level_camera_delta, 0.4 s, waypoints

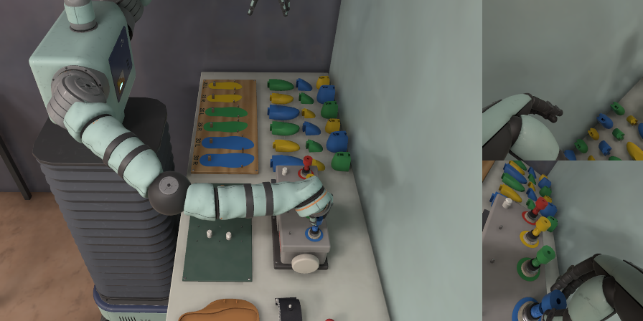R 195 848 666, 0 100 0, 65 0 76, 19, tips 12 23 105, 21 53 106, 5 55 105. L 75 526 1139, 0 100 0, -100 0 1, 81, tips 13 10 103, 18 -89 104, 3 -90 105. Base. Camera 1873, 0 70 72, 100 0 0

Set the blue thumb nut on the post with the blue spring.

R499505500500500500485t502516496i498490497m500495498 L500500500 B500500500
